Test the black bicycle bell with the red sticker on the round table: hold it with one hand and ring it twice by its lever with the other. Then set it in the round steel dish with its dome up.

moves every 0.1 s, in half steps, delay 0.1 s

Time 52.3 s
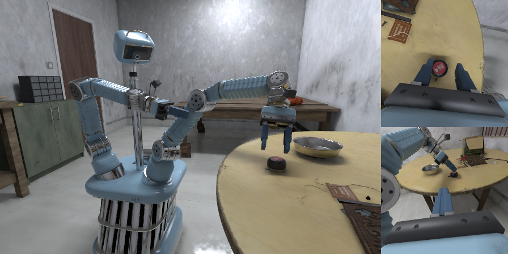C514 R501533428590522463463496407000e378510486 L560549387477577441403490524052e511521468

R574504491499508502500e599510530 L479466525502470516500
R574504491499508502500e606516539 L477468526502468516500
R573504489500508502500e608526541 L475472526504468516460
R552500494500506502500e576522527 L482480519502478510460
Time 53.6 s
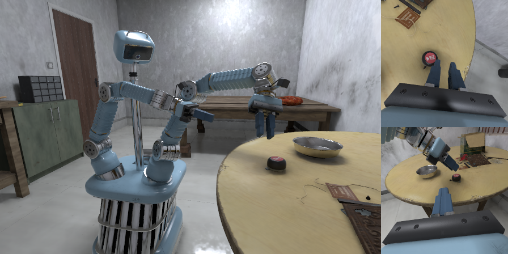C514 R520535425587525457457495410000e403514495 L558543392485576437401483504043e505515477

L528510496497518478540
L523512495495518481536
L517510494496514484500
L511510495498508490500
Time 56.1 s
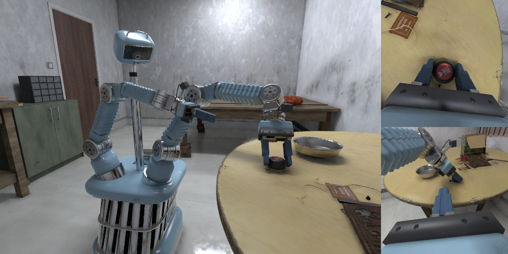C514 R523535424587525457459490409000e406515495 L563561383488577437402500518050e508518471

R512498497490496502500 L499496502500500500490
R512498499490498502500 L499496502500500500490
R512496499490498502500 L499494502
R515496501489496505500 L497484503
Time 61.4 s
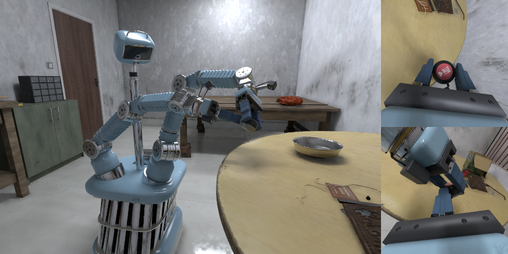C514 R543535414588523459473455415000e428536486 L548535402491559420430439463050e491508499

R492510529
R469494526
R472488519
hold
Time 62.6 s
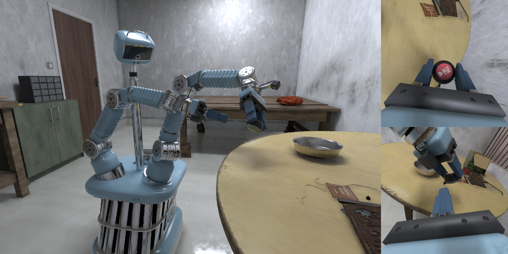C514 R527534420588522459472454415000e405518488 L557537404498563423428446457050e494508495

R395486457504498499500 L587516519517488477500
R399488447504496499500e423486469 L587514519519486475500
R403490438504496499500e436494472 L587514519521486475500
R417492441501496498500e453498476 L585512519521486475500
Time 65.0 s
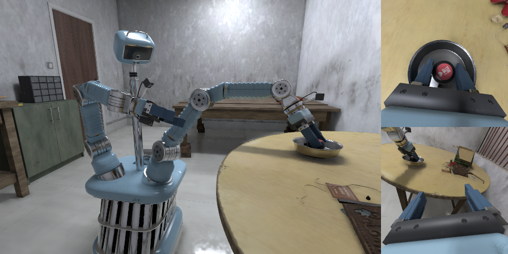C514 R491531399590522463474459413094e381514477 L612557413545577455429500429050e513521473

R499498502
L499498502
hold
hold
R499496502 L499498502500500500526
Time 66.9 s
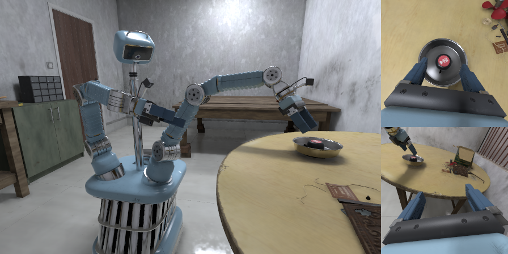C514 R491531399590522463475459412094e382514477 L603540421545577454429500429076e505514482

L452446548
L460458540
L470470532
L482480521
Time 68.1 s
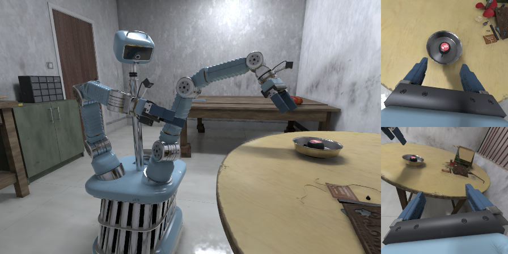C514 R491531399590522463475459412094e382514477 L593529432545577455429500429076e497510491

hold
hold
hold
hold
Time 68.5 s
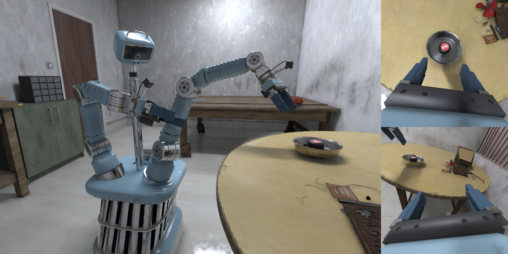C514 R491531399590522463475459412094e382514477 L593529432545577455429500429076e497510491

done
